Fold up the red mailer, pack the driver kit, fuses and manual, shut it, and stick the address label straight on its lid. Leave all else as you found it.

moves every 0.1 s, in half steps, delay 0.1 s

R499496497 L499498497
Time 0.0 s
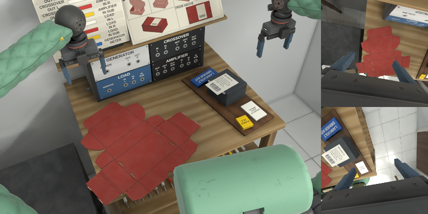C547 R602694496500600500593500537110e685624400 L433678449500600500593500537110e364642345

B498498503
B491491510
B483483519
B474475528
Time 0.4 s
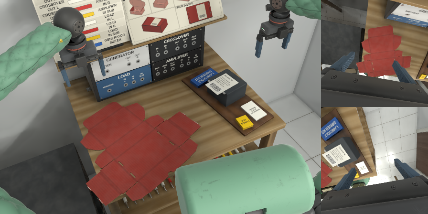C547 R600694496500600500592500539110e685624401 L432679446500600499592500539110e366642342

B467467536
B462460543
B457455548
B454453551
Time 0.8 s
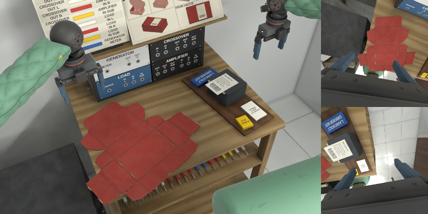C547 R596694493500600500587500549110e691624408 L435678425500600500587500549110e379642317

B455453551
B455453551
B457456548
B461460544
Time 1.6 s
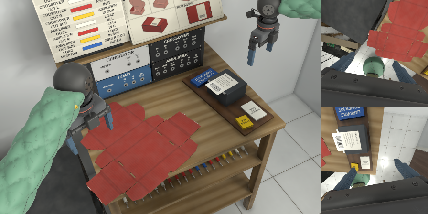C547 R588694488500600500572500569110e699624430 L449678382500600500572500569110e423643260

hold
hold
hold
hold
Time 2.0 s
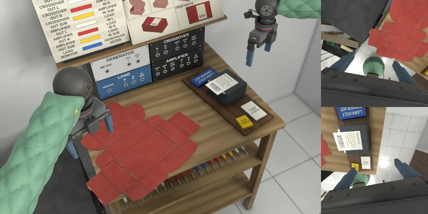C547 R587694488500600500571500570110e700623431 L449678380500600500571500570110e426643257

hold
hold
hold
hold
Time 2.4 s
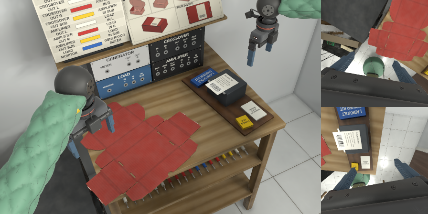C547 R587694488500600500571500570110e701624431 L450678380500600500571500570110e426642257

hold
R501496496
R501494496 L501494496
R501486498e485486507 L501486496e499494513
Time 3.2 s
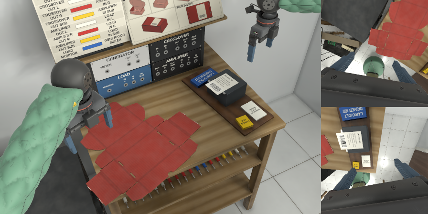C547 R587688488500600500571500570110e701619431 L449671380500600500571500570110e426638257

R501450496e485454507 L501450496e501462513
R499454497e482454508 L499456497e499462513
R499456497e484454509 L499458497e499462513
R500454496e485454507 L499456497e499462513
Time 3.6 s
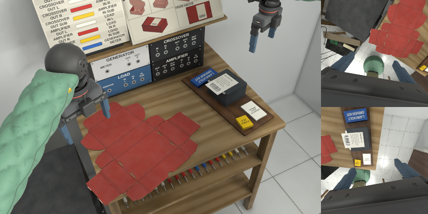C547 R587677488500600500571500570110e700610431 L449661380500600500571500570110e426628257

R501456496e485456507 L501456496e499464513
R501456496e485456507 L501458496e499464513
R501464496e483458511 L501466496e498466512
R501480496e483472511 L500482496e498480512
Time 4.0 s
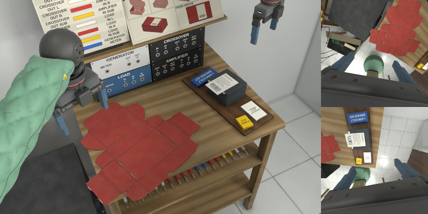C547 R587669488500600500571500570110e701601431 L449652380500600500571500570110e426619257

hold
L499498497
hold
hold
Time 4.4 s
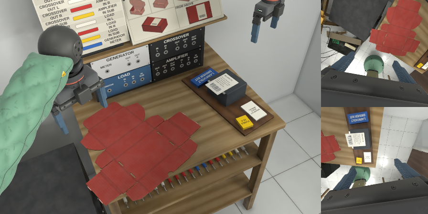C547 R587668488500600500571500570110e701598431 L449652380500600499571500570110e426616257

hold
L501498496
L504500500501498498500
R499496497 L510504502502496494500
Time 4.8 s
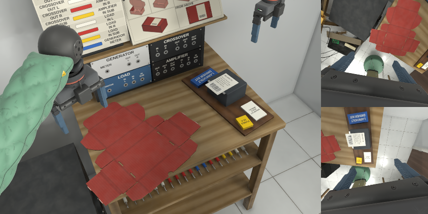C547 R587668488500600500571500570110e701598431 L450652380500600500571500570110e426616257

L515508506504492491500e498508510
L522514509505488487500e498510510
L530516511506486483500e498512512
L536520514508482479500e496516511
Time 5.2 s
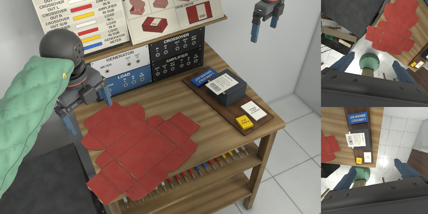C547 R587668488500600500571500570110e701598431 L454654382508600503566493575110e426617257

L541522516507478475500e495518513
L549524519507474471500e495522513
L553522523506472468500e495524513
L559520525503468463500e494526515
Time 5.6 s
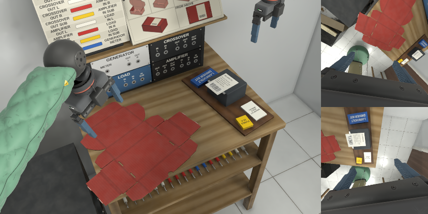C547 R587668488500600500571500570110e701597431 L463660387525596511549478584110e425620257

L563516526501462458500e493526512
L565514527498458454500e493528512
L566510529496454449500e493532512
L564506533493450446500e492534510
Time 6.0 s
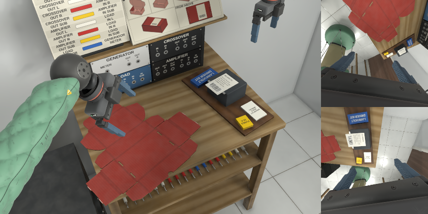C547 R587668488500600500571500570110e701597431 L476664393549585521515468594110e424624257

L559502535488448442500e492534510
L554498538482444435500e492538510
L544496541477442431500e492542510
L535494543471440429500e493538508
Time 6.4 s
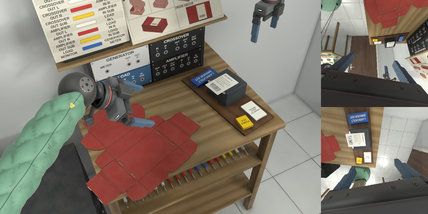C547 R587668488500600500571500570110e701597431 L488664402569561538465483592110e422629257

L524492543468440428500e493538508
L511498545463438422500e493544508
L495504547459436418500
L482514547455436416500
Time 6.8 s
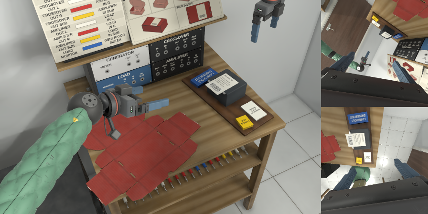C547 R587668488500600500571500570110e701597431 L492664412574533559433533566110e421635257

L470522546452436413500
L461532541450438412500
L453540538448438412500
L450546535449436410500
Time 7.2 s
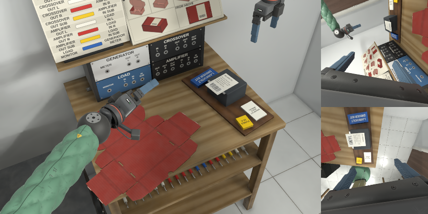C547 R587668488500600500571500570110e701598431 L485670422556516581453587515110e420643256

L451548533449436410500
L458546527450438412500
L465542523453438416500
L475540516453438416500e507498539
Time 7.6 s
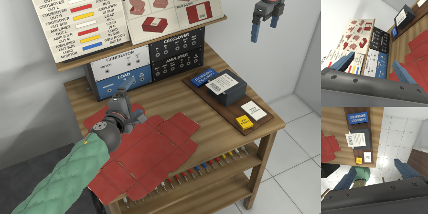C547 R587668488500600500571500570110e701598431 L475681429527521594520594473110e419647258

L484538509453440420500e509486544
L494536500456440425500e510482547
L500536489457440432500e509486544
L502540477456440436500e510484542
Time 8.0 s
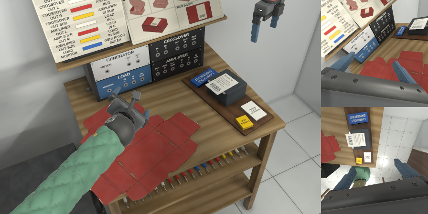C547 R587668488500600500571500570110e701598431 L472689430503543590579554471110e420646265

L501542464457442445500e510482536
L498542454458444452500e509486531
L495542445458446458500e508488524
L489536438459448463500e504494517
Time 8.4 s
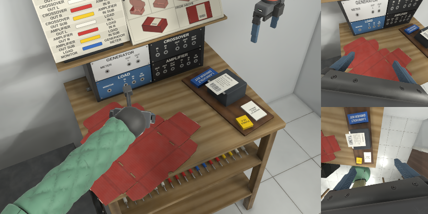C547 R587668488500600500571500570110e701597431 L472699423491569571599512501110e422643270

L487532433459452467500
L487526429461454472500
L487522429462458477500
L488516429465464480500
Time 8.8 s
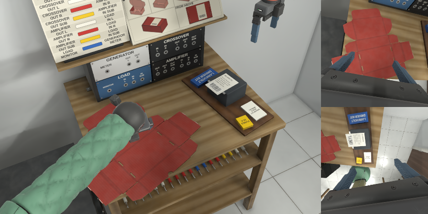C547 R587668488500600500571500570110e701597431 L469706409489589545593494535110e422641271

L490512432466468483500
L491508434467470485500e499510502
L492504441471474487500
L496500449476480489500
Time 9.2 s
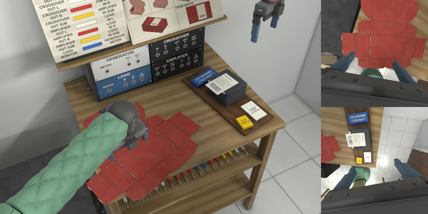C547 R587668488500600500571500570110e701597431 L468709395493598520581494558110e422640269

L497496456479484492500
L500496461481486493500
L499496468485488494500
L499496476489490496500
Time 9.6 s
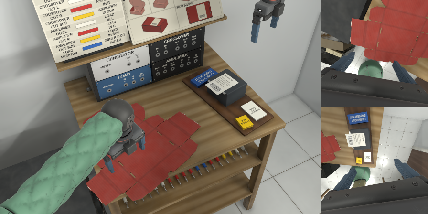C547 R587668488500600500571500570110e701598431 L468709386498600505573498568110e422640267

L498496482493494497500
hold
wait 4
L500496496
L500494494
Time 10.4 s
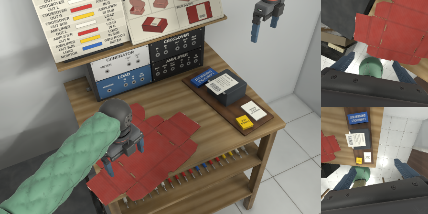C547 R587668488500600500571500570110e701598431 L468709384500600500571500571110e422640266

hold
hold
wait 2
R503496497
R505496498
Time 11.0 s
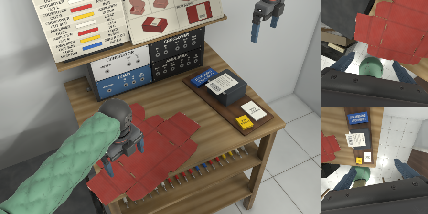C547 R587668488500600500571500570110e701598431 L468708383500600500571500571110e421640266

R509496499500502500500
R513498501500504500500
R515498501499504502500
R519498501499504502500
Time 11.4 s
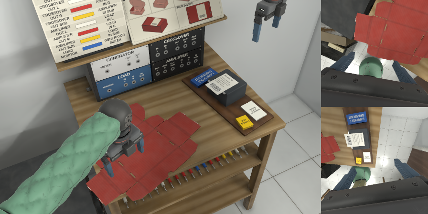C547 R589668488500600500572500569110e702598431 L468708383500600500571500571110e421640266

R523500502499506502500e502502501
R525500503500506500500e503500499 Le500514511
R526500504502508501500e504504500
R531504503499508502500e511510500
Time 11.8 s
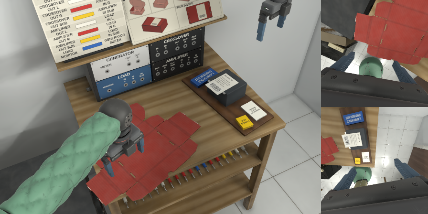C547 R594669490499600499575502566110e706600430 L468708383500600500571500571110e421640266

R533504504499508504500e513512499
R535506505499510504500 L501498498
R535506505499510502500
R537508503499510502500
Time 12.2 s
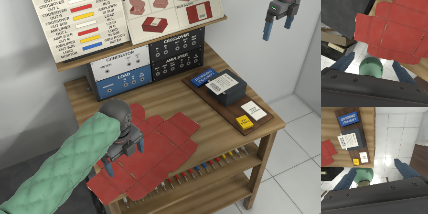C547 R601671491496600499579504561110e712604428 L468709383500600500571500571110e421641266

R538512502497510503500e516520498
R536514501497510503500e516520498
R536516501497512503500e518524498
R536518501497512503500e517528500
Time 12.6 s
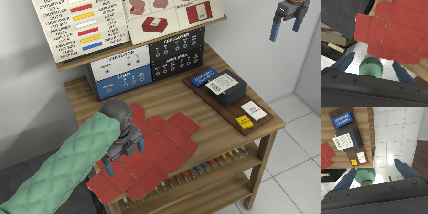C547 R608674493494600497584507554110e718611426 L468708383500600500571500571110e421641266

R534522500496510505500e517532500
R531524497496510505500e517534500
R529528496496512505500
R527530495496512505500
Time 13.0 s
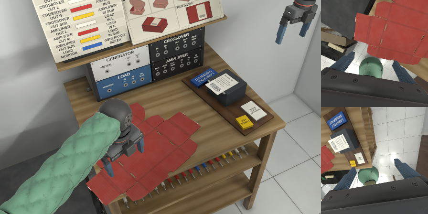C547 R615680493490599494587512547110e725619425 L468709383500600500571500571110e421641266

R524534494494510504500
R519534490494508504500e510544506
R515538489494508504500e510552508
R509538488493508506500e506558511
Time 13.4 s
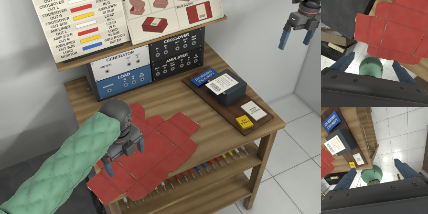C547 R619688493485599491590517540110e730629424 L468708383500600500571500571110e421641266

R502540488492508505500e503564514
R497540486492508505500e500572517
R490540486494506504500e499586519
R483540483494504504500e493592523
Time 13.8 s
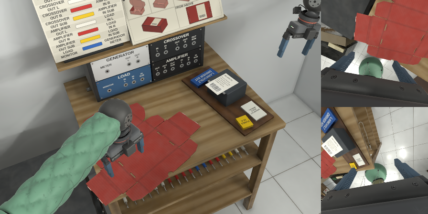C547 R619697491481597486591523533110e733638424 L468709383500600500571500571110e421641266

R475542482492504505500e488594525
R469540482492504505500e483596528
R463540479492502503500
R457536477494500504500e476598529
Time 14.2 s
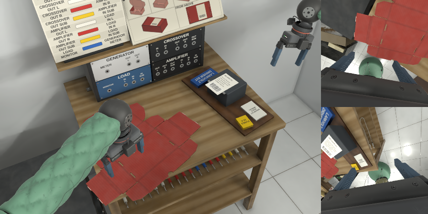C547 R613706488477595481592528529110e732651427 L468709383500600500571500571110e421641266

R454534476494500504500e469588531
R447528476494500504500e462578533
R438528472494498504500e455582534
R430526471494496504500e450576536
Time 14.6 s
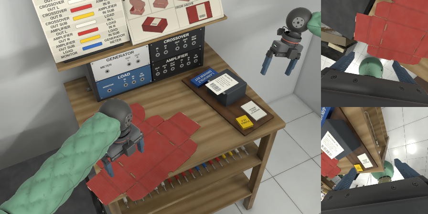C547 R604714484475594477591531528110e728664431 L468709383500600500571500571110e421641266

R428524470495496502500e445568537
R428516470496496500500e440554539
R429512468496496500500e439550537
R427508468497494501500e437546536
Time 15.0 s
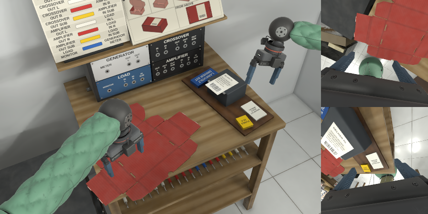C547 R588719478475593472590533529110e718676438 L468709383500600500571500571110e421641266

R427506466500494500500e437534536
R424502464500494500500e433532536
R424498463500492500500e428526537
R426496463501492498500e429520535
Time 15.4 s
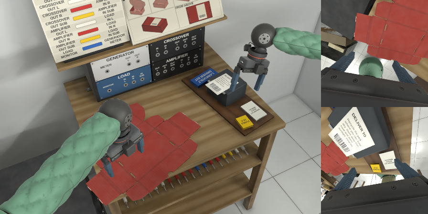C547 R572721470476592470588534533110e706682444 L468708383500600500571500571110e421641266

R427492461503492499500e424514535
R429490462503492499500e428510532
R431490461503492497500e426506532
R432486459505492498500e427502530
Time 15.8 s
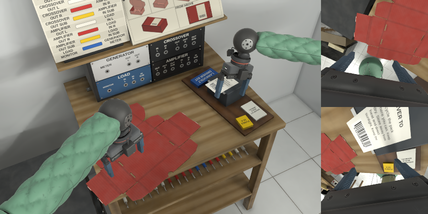C547 R557720463479593470586532539110e693684451 L468709383500600500571500571110e421641266

R436486461505492498500e427498528
R438486459506490496500e425494527
R440484460508490497500e426488525
R443484459508490497500e427482523
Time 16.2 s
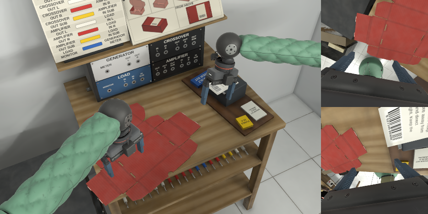C547 R543718454484595473584528546110e679683456 L468709383500600500571500571110e421641266

R447486460508490495500e428482522
R452486463510490495500e431482519
R456486464510490497500e434480516
R458484465510490497500e435480514
